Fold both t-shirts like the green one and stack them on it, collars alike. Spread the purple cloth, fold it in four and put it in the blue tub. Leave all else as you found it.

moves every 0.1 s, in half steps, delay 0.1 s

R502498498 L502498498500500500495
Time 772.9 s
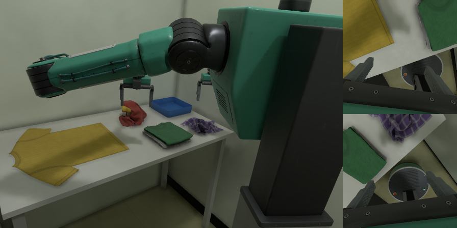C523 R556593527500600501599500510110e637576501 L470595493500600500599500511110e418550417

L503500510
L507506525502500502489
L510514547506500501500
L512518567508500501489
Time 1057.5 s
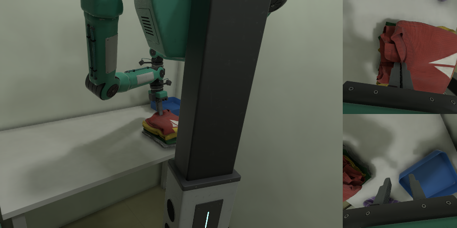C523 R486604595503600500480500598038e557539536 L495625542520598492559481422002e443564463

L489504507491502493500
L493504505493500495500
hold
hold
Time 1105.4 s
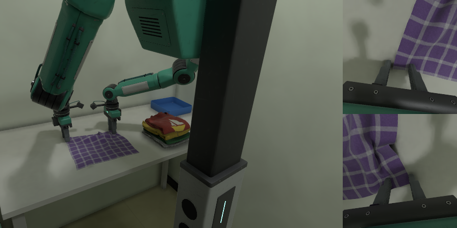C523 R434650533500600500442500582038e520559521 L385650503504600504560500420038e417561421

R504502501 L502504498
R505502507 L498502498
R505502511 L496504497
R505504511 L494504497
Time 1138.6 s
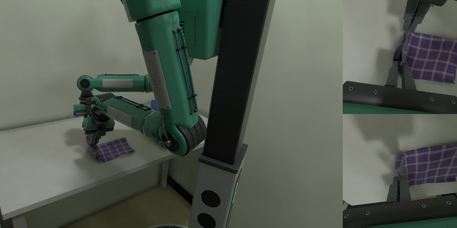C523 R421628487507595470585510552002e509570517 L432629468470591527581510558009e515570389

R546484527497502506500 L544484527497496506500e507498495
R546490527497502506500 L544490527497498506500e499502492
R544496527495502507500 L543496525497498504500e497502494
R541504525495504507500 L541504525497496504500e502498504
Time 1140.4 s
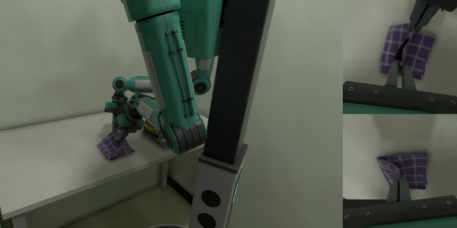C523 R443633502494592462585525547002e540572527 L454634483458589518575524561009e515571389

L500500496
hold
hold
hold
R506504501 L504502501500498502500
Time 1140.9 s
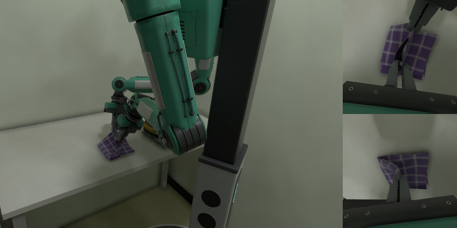C523 R443633502494592462585525547002e539572527 L454634483458589518575524561009e515571389

R511508505 L509506505
R517512506498502502500 L515512506e495500507
R519516508499502504500 L517516508498500502500e486504504
R520520512499502504500 L517520510497498504500e478508505
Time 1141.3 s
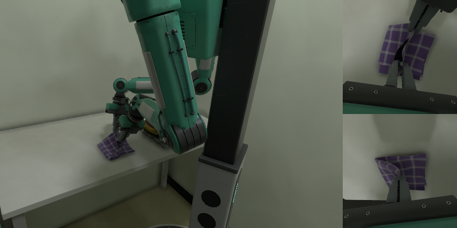C523 R446635503493592461585526546002e543572527 L456636484457589517575525562009e514571390

R520522512499502504500 L519524510497498504500e485504510
R517524510497502504500 L517524508499498504500e492500513
R515524506497502506500 L515524508499498504500e485504512
R515524506497502506500 L515524506497498504500e473508509
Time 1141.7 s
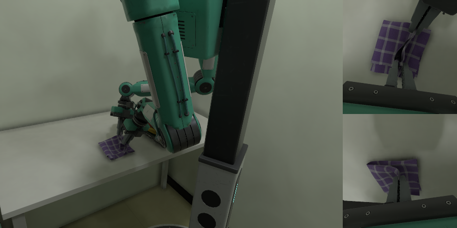C523 R449640506489591460585530544002e547571527 L460641486453587514573529563009e511572393

R513524504497502504500 L511524505497498504500e477506513
R509518505499502504500 L508518503499498504500e483504512
R506514501499500504500 L506514501498498502500e485504508
R504506500 Le489502505
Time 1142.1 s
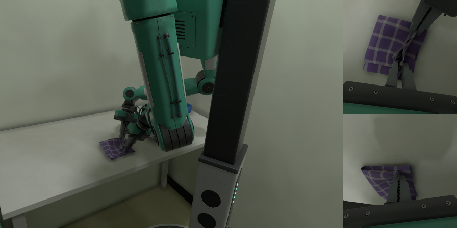C523 R451645507485590458584534543002e550571527 L462646488450586511571532563009e506573395

L502502498
hold
hold
R502500498 L505498495500500502500
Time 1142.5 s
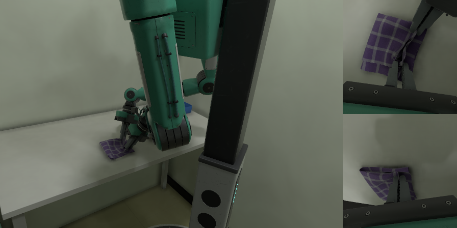C523 R452646507485589458584534543002e550571527 L462647488450586511570533563009e506573395

R504500500500502500517 L509500493500500502513
R513498504 L516500498
R519498510502500498518 L523498509502500498514
R526498513507496491500 L528498517507504491500
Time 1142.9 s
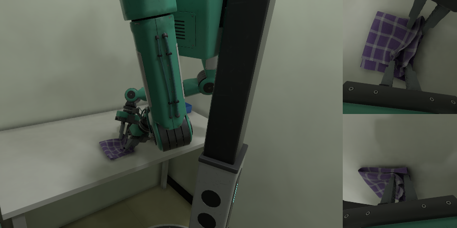C523 R453646508485589458584534542026e552571528 L465647488450586511570533563028e508572395

R526498517512494484500 L529498519512508484500
R526496515512492480500 L526496515512510482500
R526494513512492480500 L526496513512510482500
R521488509512494480500 L523490509512508482500
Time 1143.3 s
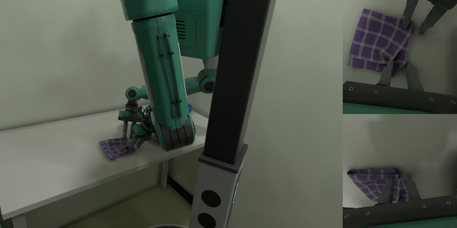C523 R459646512497593464585521548026e550570531 L470647492460590520577521561028e508572393

R513480506512494482500 L520480502510508485500
R504472503510494487500 L516472496507506489500
R502468498507496489500 L509470491505504491500
R498468496505498493500 L507468489503504494500
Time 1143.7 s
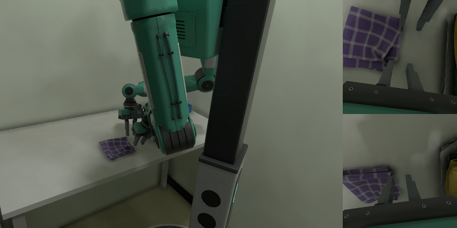C523 R461642514509595471585508552026e548569532 L474643493470591527581510558028e509572389

R495470495506498497503 L504470487503502496500
R495472493506498499500 L502470486501502496500
R493472491508498501500e493498507 L500472482
R489476489508500501500 L498472480500500498500
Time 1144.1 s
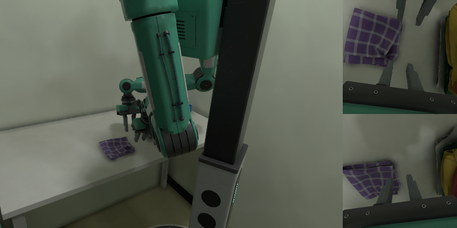C523 R460635513512596476584503554029e546569534 L475636490475592530582505556028e510572384

R487478492506500503500 L496476480
R489482491504500503500 L496480482500500498500
R493488493504500501500 L496486486
R495494495 L499492492e491502493
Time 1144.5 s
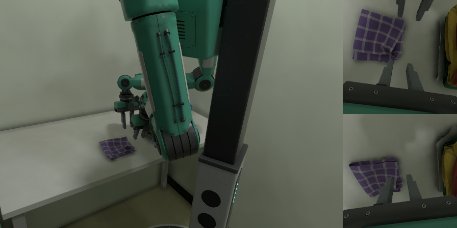C523 R458631512510598480584502554029e545569534 L474632487476592529582504556028e510572381

Le492502497
L500498498
hold
R502498498 L500498496500500500503
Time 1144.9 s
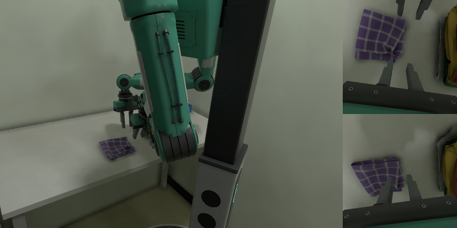C523 R457631511510598482584501554029e544569533 L474631486476593529582504556028e509572380

R500496496502500502500 L496490482
R497492494504500501503 L492480467500500498505
R493490489504498501500 L486472449500498496500
R490488487504498501500 L478466436500496496503
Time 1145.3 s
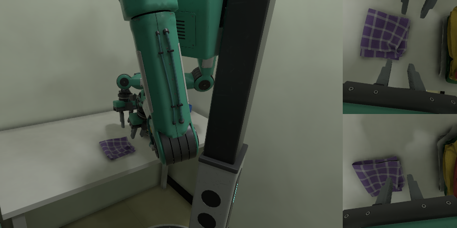C523 R457630511509598483584501554032e544569533 L473628482477593529582503557034e509572377

R488488485506500501500 L469460427500494496500
R488490481508500503500 L465458426500494496503
R485492480506500503500 L459460429500494498500
R483494480507500505504 L453462431500494498503
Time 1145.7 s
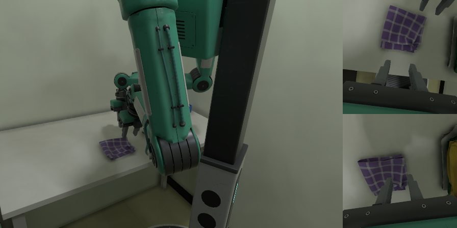C523 R454628507508599488584500555032e542570532 L465619467479594528580500560040e508570365

R483498478507500505500 L448464436498492498500
R483500474507500505500 L442466441498492498504
R480502472509500505500 L440468441498490498500
R480504470509502505504 L438468439496490499500
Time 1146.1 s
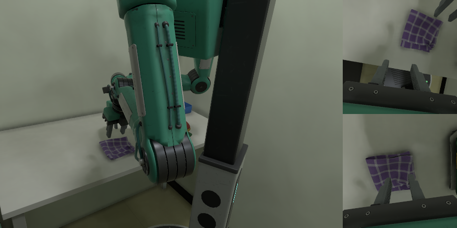C523 R449628502504600494584500555036e538572527 L452611451479594526576500565047e503568354

R482506468509502505500 L436470439496490499500
R482508468507502505500 L434470442498490498503
R482508468507502505500 L432470442500488498500
R482510468506500503500 L433472446500488500500
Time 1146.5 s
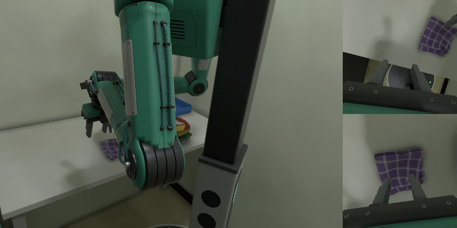C523 R445630495500600499585500553040e534573522 L437604438478595522571499571050e496567348

R484516468506500503500 L433472448498488500500
R484520470504500503503 L431472448498488500500
R486524471504500503500 L434474454500488500500
R487524473504500503500 L439478459500490502500
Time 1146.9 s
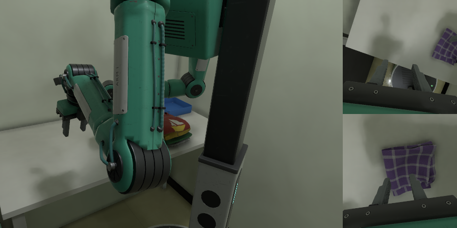C523 R441634488498600503585500553043e530574516 L422599427477595520564499577050e489566343

R491522479 L450482468500492502500
R494516483e487500494 L465486476498494500500
R499508492500500502500 L482492488498496500500
hold
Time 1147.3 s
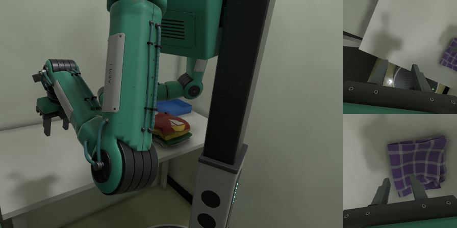C523 R439638484497600505585500553043e528574514 L414596422475595519560500580050e485565342

hold
hold
hold
hold
R500500502 L502498502
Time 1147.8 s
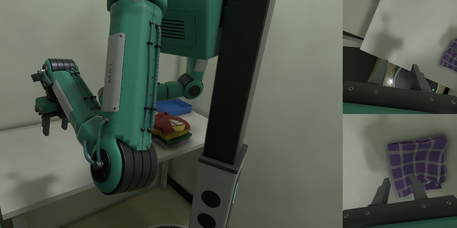C523 R439638485497600505585500553043e528574514 L414596422475595518560500580050e485565342

R502500504 L504498503
hold
hold
R502498500
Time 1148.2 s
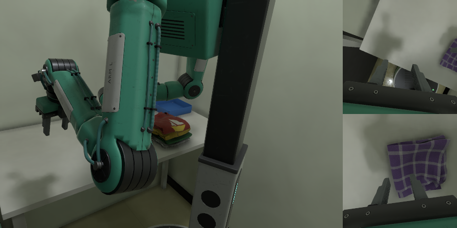C523 R439638485497600505585500553043e528574515 L414596422475595518560500580050e485565342

hold
R500500500 L502498500
R500506500500500498500
R498510498500500496500
R498514496501500494500
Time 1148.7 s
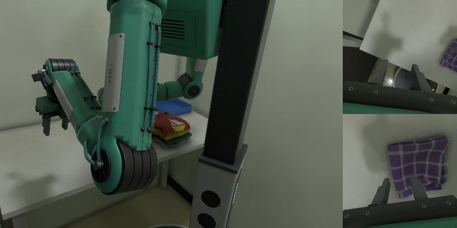C523 R439640485499600505585499553043e527574514 L414596422475595518560500580050e485565342

R496518497501500494500
R496518497501500494500
R496516497499500494500
R498512496499500494500
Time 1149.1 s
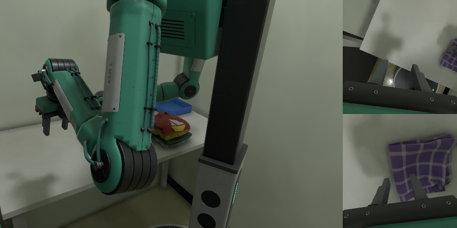C523 R438643484503600505584495553043e524574512 L414596422475595518560500580050e485565342

R500508500
hold
hold
hold
R502500500
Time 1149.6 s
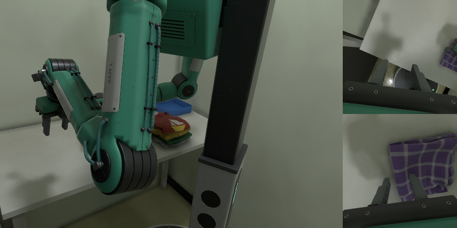C523 R437645484505600505584493553043e521574511 L414596422475595518560500580050e485565342

R502502500
R502504500
R502506502
R504506501
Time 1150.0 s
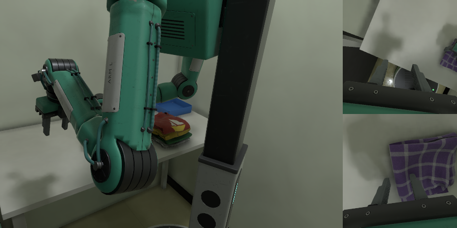C523 R437646484505600505584493553043e521574511 L414596422475595518560500580050e485565342

R504504501
R502504500
R502506500
R502506500
